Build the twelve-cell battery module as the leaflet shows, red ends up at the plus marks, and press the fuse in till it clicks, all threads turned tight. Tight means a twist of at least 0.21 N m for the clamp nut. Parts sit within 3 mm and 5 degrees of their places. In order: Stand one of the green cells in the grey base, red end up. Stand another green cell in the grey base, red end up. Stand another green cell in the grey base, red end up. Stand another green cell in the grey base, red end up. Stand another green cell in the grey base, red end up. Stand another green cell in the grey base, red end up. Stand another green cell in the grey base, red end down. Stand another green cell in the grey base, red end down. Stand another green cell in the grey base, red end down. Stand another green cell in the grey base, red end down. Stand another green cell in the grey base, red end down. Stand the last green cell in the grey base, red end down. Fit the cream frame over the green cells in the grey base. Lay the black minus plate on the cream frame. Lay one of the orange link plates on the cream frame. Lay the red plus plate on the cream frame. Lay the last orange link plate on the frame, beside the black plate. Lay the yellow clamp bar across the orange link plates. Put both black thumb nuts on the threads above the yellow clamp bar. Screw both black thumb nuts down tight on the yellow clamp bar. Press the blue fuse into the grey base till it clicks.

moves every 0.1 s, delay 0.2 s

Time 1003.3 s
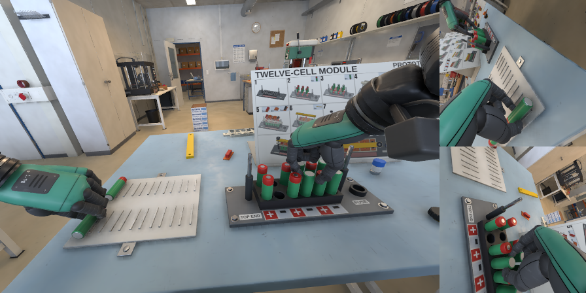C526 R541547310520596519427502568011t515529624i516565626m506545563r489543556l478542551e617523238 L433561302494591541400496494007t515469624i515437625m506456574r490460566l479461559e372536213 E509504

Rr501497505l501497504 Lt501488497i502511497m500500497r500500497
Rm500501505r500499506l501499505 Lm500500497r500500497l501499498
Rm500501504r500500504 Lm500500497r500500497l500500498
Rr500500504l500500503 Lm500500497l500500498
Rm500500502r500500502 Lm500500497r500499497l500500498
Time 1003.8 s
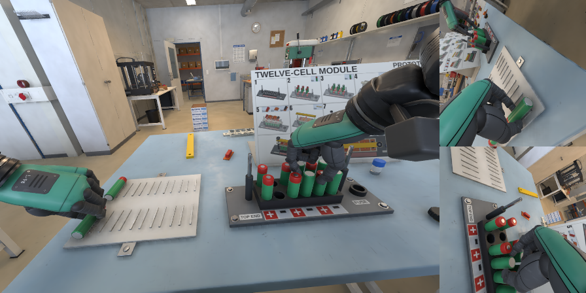C526 R541547310520596519427502568014t515527624i515567626m506544569r490540561l478539555e617523238 L433561302494591541400496494007t515468624i515438625m506456569r490460561l480461555e372536213 E509504

Rm500500502r500500502l500500502
Lm500500497l500499499
Rm500500502r500500501l501500501
Lm500499498r499499499l500499499
Rm500499501
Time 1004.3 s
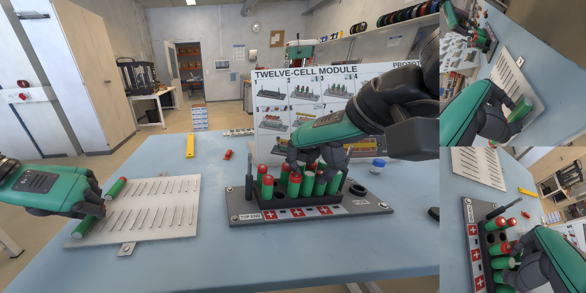C526 R541547310520596519427502568014t515527624i515567626m507544573r490541566l478539559e617523238 L432561302494591541400496494007t515468624i516438625m506456564r491459557l479460552e372536213 E509504

hold
R500498500 Lr500498499l500499499
R500487500
R498475499500499500500 L500499500
R490469497504496499500 L501490501499500500500
R483469494508492498500 L505480501498500500500
R477477491510489497500 L517475503494499500500
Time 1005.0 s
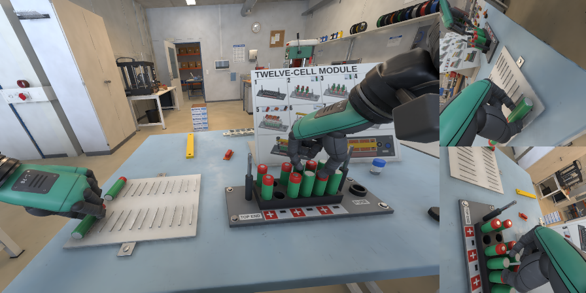C526 R541542310520596519426502568013t515527624i515567626m507543574r490540566l479539559e616521239 L432561302494591541400496494007t515468624i516438625m506455563r490457556l478458551e372536213 E509504

R473487490512487497500i500501499 L529475505489499500500
R471493491513486498500e496495502 L537478508485498500500t501485495i502514495
R472494491513486498500t500499500i500501500 L540481509484498500500t502482494i503517494
R472493490513486497500 L541483508483498499500t502479493i503520493e522493557
R472492489513486497500 L542483507483497499500t502477491i503522491e526489551
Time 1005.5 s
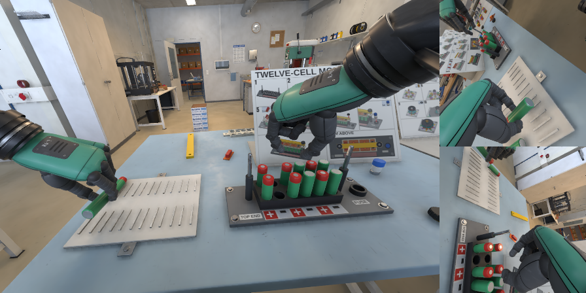C526 R528531306518589541414494550014t515527624i515567625m507543574r490540566l479539559e613517241 L444549304494596526400496493007t515468624i516438625m506455563r490457556l478458551e374535233 E509504

R471492489513486498500 L542483507484497500500t503474490i504525490e530488547
R472492490513486498500 L542484508484498500500t503473489i505526489e533488543
R473493491513486498500 L541485508484498499500t503474489
R472494491513486498500t500499500i500501500 L541485508484498499500
R472493491513486497500 L539485508485498499500
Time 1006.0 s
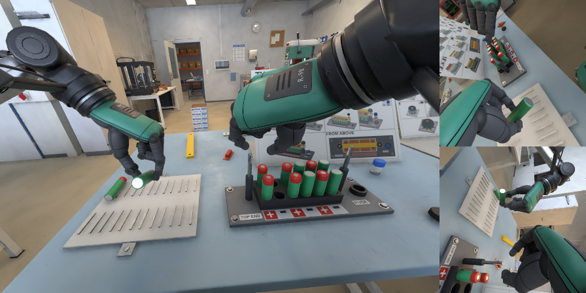C526 R512526302508576565404489524015t515526624i515568626m507543574r490540566l479539559e610516244 L466541307495600494401494491006t515467624i515438625m506455562r490457556l478458551e389529261 E509504

R472493491513486497500 L536486507486498500500
R473493491512487498500 L529489505489498500500
R475495492511488498500 L520493503492499499500e519493510
R481501499509490498500e494500506 L510496501496499499500
R487506505506494499500
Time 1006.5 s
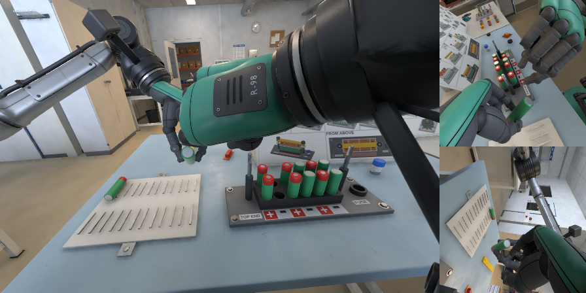C526 R497522298492558581400491496016t515525624i515569626m507543574r490540566l479539559e606515249 L486533310496594467401492489006t515467624i515438625m506455562r490457556l478458551e408525277 E509504

R493505504
R498502501
hold
R501499500
hold
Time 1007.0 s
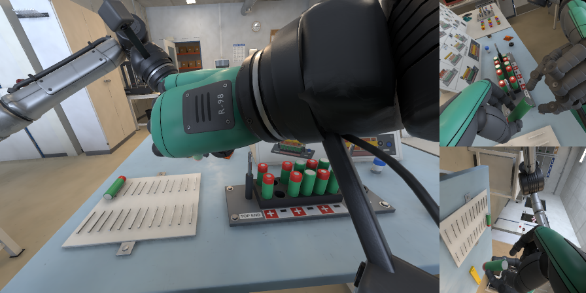C527 R490523298485550585401494486016t515525624i515569626m507543574r490540566l479539559e603515251 L489532310497593464401492488006t515467624i515438625m506455562r490457556l478458551e410523278 E509504

R500501503502500500500
R500503505503500501500
R500504507503500501500
R500505507
R499506507
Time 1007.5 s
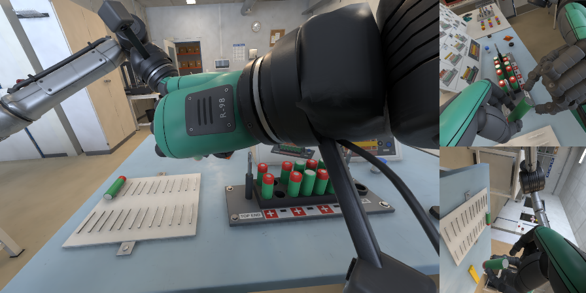C527 R490523300485548586401494486016t515525624i515569626m507543574r490540566l479539559e604516251 L489532310497593464401492488006t515467624i515438625m506455562r490457556l478458551e410523278 E509504

R499506506
R499503504
hold
hold
R500500499t500502500i500496500
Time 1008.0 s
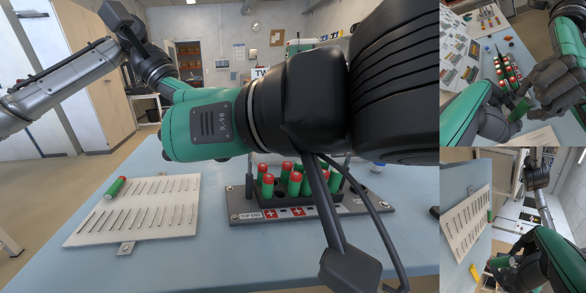C527 R490526303485547587401494486016t515525624i515569626m507543574r490540566l479539559e603518253 L489532310497593464401492488006t515467624i515438625m506455562r490457556l478458551e410523278 E509504

Rt500504500i500494500
Rt500504500i500494500
Rt500504500i500494499
Rt500504500i500498499
hold
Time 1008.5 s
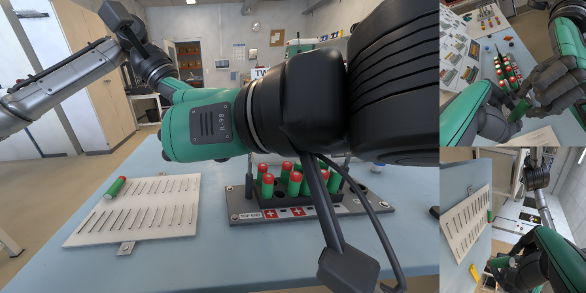C527 R490526303485547587401494486010t515529624i515564626m507543574r490540566l479539559e603518253 L489532310497593464401492488006t515467624i515438625m506455562r490457556l478458551e410523278 E509504

Rt500502499i501495499
Rt501508498i502488497m500500498r500500498l500500498
Rt501514495i503482494m500500497r500500497
Rt501516495m500500497l501500497
Rt501516495i502483494m500500497r500500497
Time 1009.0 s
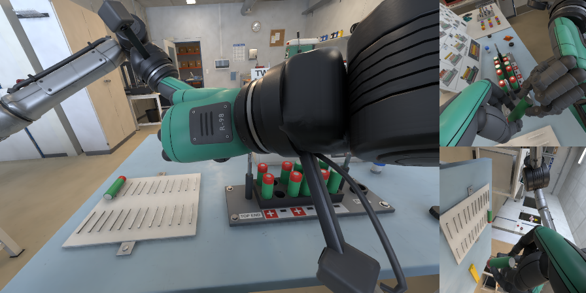C527 R490526303485547587401494486007t515530624i516561625m507543573r490540565l479539558e603518253 L489532310497593464401492488006t516467624i515438625m506455562r490457556l478458551e410523278 E509504

Rm500500497r500500497l501501498
Rm500500497l500500498
Rm500500497r500500497l500500498
hold
Rm500500497r500501497l500501498 Lt501481493i504520492
Lt500493498i501507498
Rm500500497r500501498l500501498 Lt500501500i499500500
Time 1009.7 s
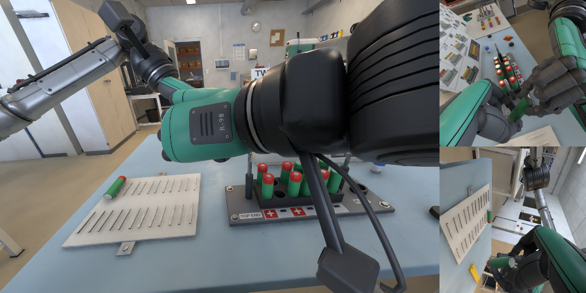C527 R490526303485547587401494486007t515531624i515561625m507544567r490540559l479539554e603518253 L489532310497593464401492488006t516467624i515438625m506455562r490457556l478458551e410523278 E509504

Li499499500
Lt500502500i500499500
Rm500501499r500501499l500501499 L500500500t500502500i500498500
Lt500507500i500495500m500500502r500501501l500501501
Lt500508500i500493499r500501502l501503503
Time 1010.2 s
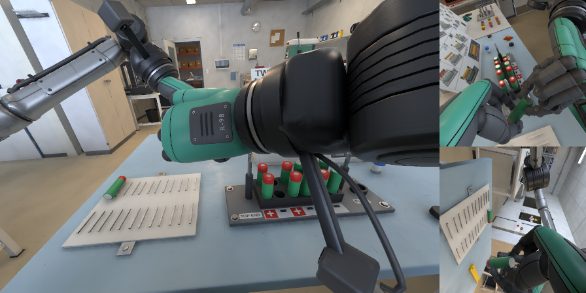C527 R490526303485547587401494486007t515531624i515561625m507544564r490541557l478541552e603518253 L489532310497593464401492488010t516469624i515435626m506455562r490457556l478458551e410523278 E509504

Rr499501499 Lt499506500i500495500m500501506r500502506l500501504
Li500498500m500500506r500501504l500501503
R501498498 L500498500i500501500m500500506r500501506l500500505
R503493492499501500500 L497491504501501500500m500501505r500501505
R506489485498504501500 L492485508503501500500i500501500m500501505r500501505l501500504
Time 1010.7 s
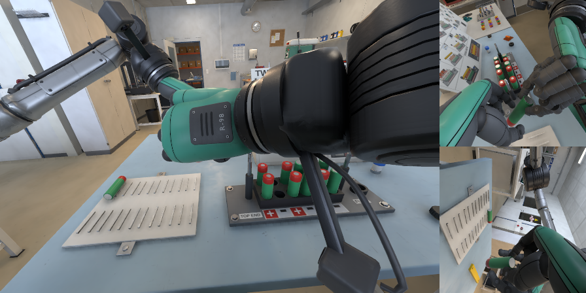C527 R490526303485547587401494486007t515531624i515561625m507545563r490543556l478542551e603518253 L489532310497593464401492488020t515477624i515428625m506455569r490459561l478460555e410523278 E509504

R510491485495509503500 L480492509508501500500t500495499i500504499m500501502r500500502
R513496489492512504500 L468503508514502501500t500499500i500501500m500500502r500500501
R513499492491513504500 L459512508516502501500t500496499i500504499m499500500
R509500495494509502500 L461515507516502501500t501489498i501511498m500500498r500500497l500500498e468508479
R504500498497504501500 L476510504510502500500t500499500i500501500m499500500r499500500l500500501
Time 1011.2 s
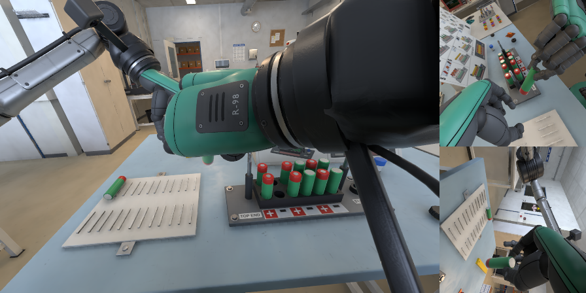C527 R495523297494554584401488500007t515531624i515561625m507545563r490543556l478542551e605515250 L478530315496597478401493490016t515475624i515431625m507457574r490460566l479461559e407522276 E509504

L492502500t501493499i501506499m500500499r500500498l500500499
Lt499507502i499493502m500500502r500500502l500500501
L501500500i499495501
hold
Re498511508
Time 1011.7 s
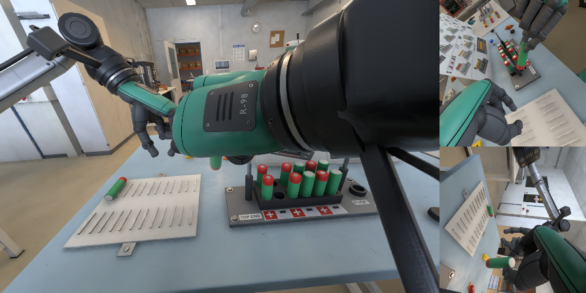C526 R497524297498558581401487507007t515531624i515561625m507545563r490543556l478542551e605515249 L470534317495599490401494491011t515471624i516434625m506457573r490460565l479461559e398526270 E509504

Re494527517
Re490534521
Re488532519
R500500500501500499500e485535519
Re482535518
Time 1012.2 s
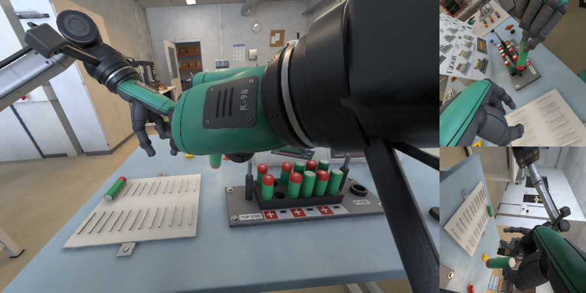C526 R497524296498558581401487507007t515531624i515561625m507545563r490543556l478542551e603523255 L470534317495599490401494491017t514475625i515431625m506457574r490460566l478461559e398525270 E509504

Re479535516
R501500500500501500500e476536515
Re473536513
Re469535512
Re466534509
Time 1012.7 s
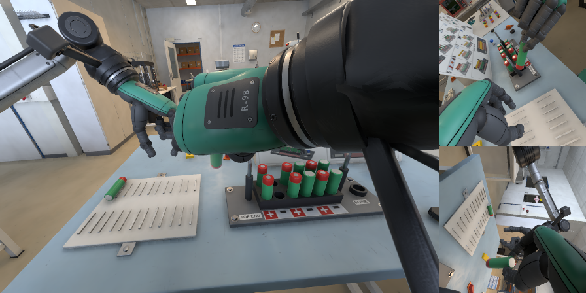C526 R497524297498558581401487507007t515531624i515561625m507545563r490543556l478542551e593543264 L470534317495599490401494491017t514475625i515431625m506457574r490460566l478461559e398526270 E509504

Re464533507
Re462530504
R501500501
R501499501
hold
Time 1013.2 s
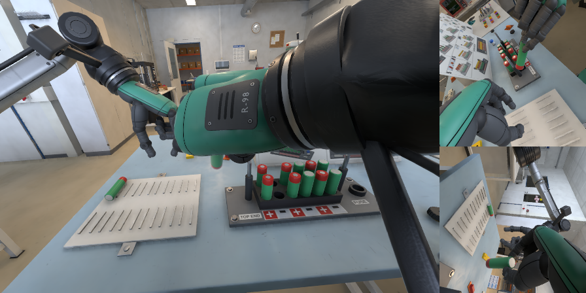C526 R497524297498558581401487507007t515531624i515561625m507545563r490543556l478542551e581556267 L470534317495599490401494491017t514475625i515431625m506457574r490460566l478461559e398526270 E509504

hold
hold
Re503497499
Re516484496
R500499499e528471493
Re531465489
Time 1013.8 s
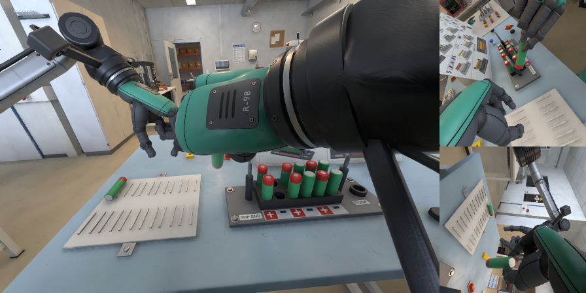C526 R498524297498558582401488507007t515531624i515561625m507545563r490543556l478542551e582555267 L470534317495599490401494491017t514475625i515431625m506457574r490460566l478461559e398526270 E509504

R500500499e529463487
R499499499e526463485
Re522465484
Re520463481
R500500499499499500500e518465480
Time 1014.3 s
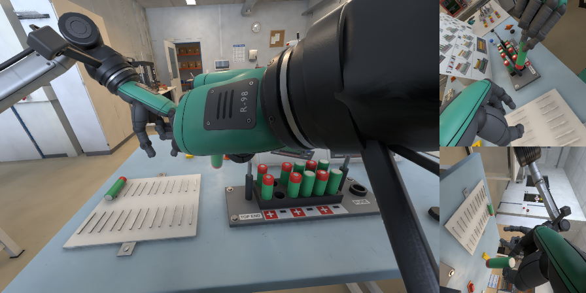C526 R498524297499558582401488507007t515531624i515561625m507545563r490543556l478542551e596537262 L470534317495599490401494491017t514475625i515431625m506457574r490460566l478461559e398526270 E509504

Re513466480
Re510469480 Le500500500
Re506471481
Re504481487
R500500499
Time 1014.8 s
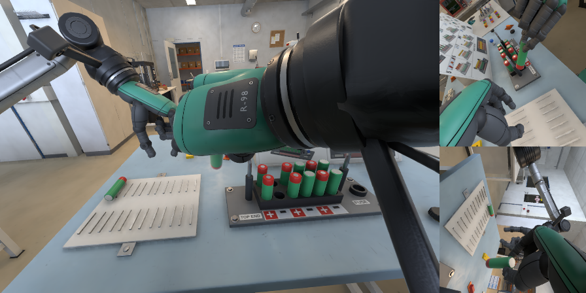C526 R498524297499558581401488507007t515531624i515561625m507545563r490543556l478542551e604518252 L470534317495599490401494491017t514475625i515431625m506457574r490460566l478461559e398526270 E509504

hold
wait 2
R500500500
L500500500
Re501497498 Le499497498
R500500500e501494496 L500501500e499493496
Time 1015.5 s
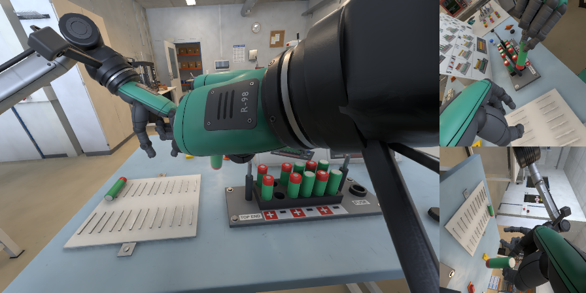C526 R498524297498558581401488507007t515531624i515561625m507545563r490543556l478542551e605513248 L470534317495599490401494491017t514475625i515431625m506457574r490460566l478461559e398526270 E509504

R500500499e502491495 Le498492495
Re502492495 Le498490494
Re501492495 Le498489494
Re501489494 Le498486493
Re501489494 Le498486492
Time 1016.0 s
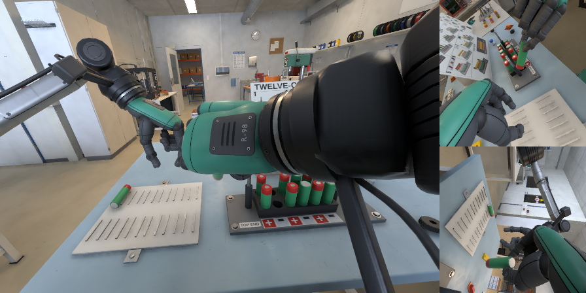C525 R498531300499558581401488507007t515531624i515561625m507545563r490543556l478542551e606517250 L470541321495599489401494491017t514475625i515431625m506457574r490460566l478461559e398529272 E509504

Re501487493 Le498483491
Re501486493 Le498482491
Re500486493 Le498482492
Re500488494 Le499484493
Re500489494 Le500485493
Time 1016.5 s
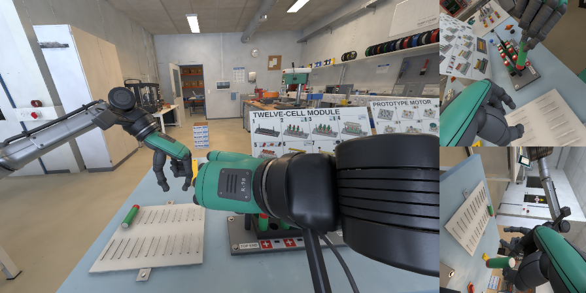C521 R499546308499558582401488507007t515531624i515561625m507545563r490543556l478542551e608525254 L471556328495599490401494491017t514475625i515431625m506457574r490460566l478461559e398535275 E509504

Re499487494 L500500499e500483493
R499499499500500501500e499488494 Le500482493
Re499489494 Le501483494
Rt502517495i503484495e499487494 Le501482494
R500500500e499488495 L500500500e501482495
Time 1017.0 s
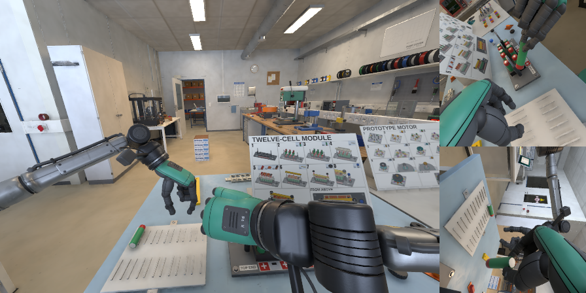C517 R500561315499558581401487508007t515531624i515561625m507545563r490543556l478542551e608533258 L472571336495599489401494492017t514475625i515431625m506457574r490460566l478461559e399541279 E509504

Re499491495 Le502486496
R500499500e498491495 Le502485495
Re498490495 L500498500e502484495
R501499499e499492496 Le502488497
Re499495497 Le501492498
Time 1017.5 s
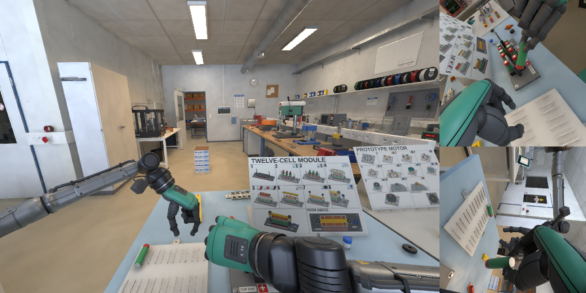C513 R501575322499558581401487508007t515531624i516561626m507545563r490543556l478542551e608541261 L474586343495599490401494492017t514475625i515431625m506457574r490460566l478461559e401547283 E509504

R500499500e499496498 Le501494498
L500498500
hold
hold
hold
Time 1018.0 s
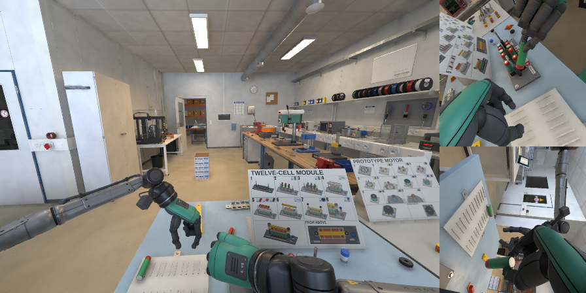C512 R502583325499558582401487508007t515531624i516561626m507545563r490543556l478542551e608546263 L474593346495599490401494492017t514475625i515431625m506457574r490460566l478461559e402549285 E509504

hold
hold
E500504
E498524
E495554
E493584
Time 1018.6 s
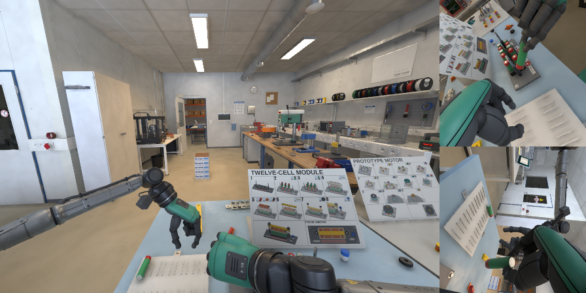C512 R502583325499558581401487508007t515531624i516561626m507545563r490543556l478542551e608546263 L474593346495599490401494492017t514475625i515431625m506457574r490460566l478461559e402549285 E509504

E491600
E492595
E494569
hold
hold
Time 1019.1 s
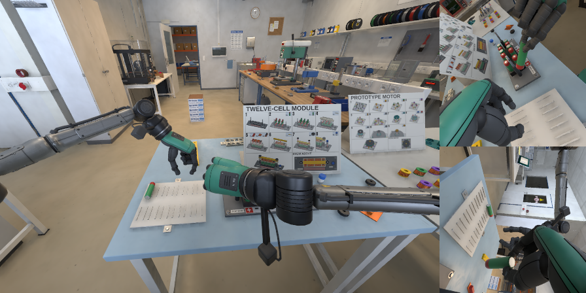C535 R499572327496558581401487504007t515531624i516561626m507545563r490543556l478542551e607535268 L470582346496599489401494488017t514475625i515431625m506457574r490460566l478461559e400538283 E507527

hold
hold
Rt503516495
hold
R500499500 Lt501498500
